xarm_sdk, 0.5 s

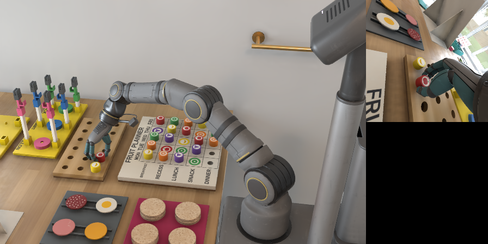R 583 -184 38, 0 0 -100, 70 72 0, 26, tips 13 19 104, 20 58 105, 5 59 105. Base. Camera 119 970 984, 14 -82 -56, -99 -16 -1
arm.set_servo_cartesian([582.7, -184.0, 38.1, -179.8, 0.1, 135.9])
arm.set_gripper_position(279)
arm.move_thumb(12.7, 19.0, 104.3)
arm.move_index(20.1, 57.6, 105.3)
arm.move_middle(5.1, 58.5, 105.2)
base.move(0.0, 0.0, 0.0)

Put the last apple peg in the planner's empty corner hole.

arm.set_servo_cartesian([560.8, -186.4, 85.2, -179.8, 0.1, 135.9])
arm.set_gripper_position(98)
arm.move_thumb(13.0, 28.6, 102.1)
arm.move_index(20.1, 55.6, 104.3)
arm.move_middle(5.4, 53.3, 104.2)
base.move(0.0, 0.1, 0.0)
